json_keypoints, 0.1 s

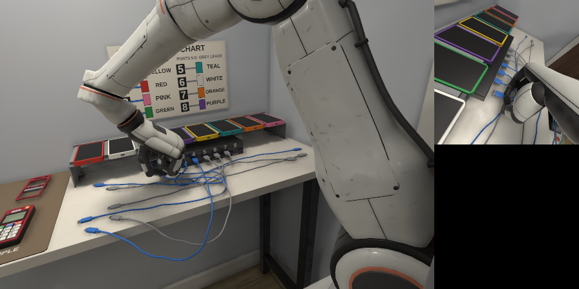R 577 191 17, 21 13 -97, -6 -99 -14, 0, tips 23 59 155, 27 76 158, 9 64 89, -14 61 79, -32 60 72. Base. Camera -71 268 343, 87 -34 -36, -39 -92 -7
{"arm": {"points": [552.3, 175.4, 133.8, 577.7, 200.5, 18.8, 576.5, 180.7, 15.9], "thumb": [23.1, 58.6, 155.1], "index": [26.9, 75.9, 157.9], "middle": [9.4, 64.3, 89.2], "ring": [-14.4, 61.0, 79.4], "little": [-31.9, 59.9, 71.9]}, "base": [0.0, 0.0, 0.000]}

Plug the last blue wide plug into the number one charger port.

{"arm": {"points": [556.0, 174.2, 132.2, 581.9, 199.9, 17.5, 580.8, 180.1, 14.5], "thumb": [27.1, 75.6, 145.1], "index": [29.9, 58.4, 146.9], "middle": [9.4, 64.3, 88.7], "ring": [-14.5, 61.1, 79.4], "little": [-31.4, 60.0, 71.7]}}
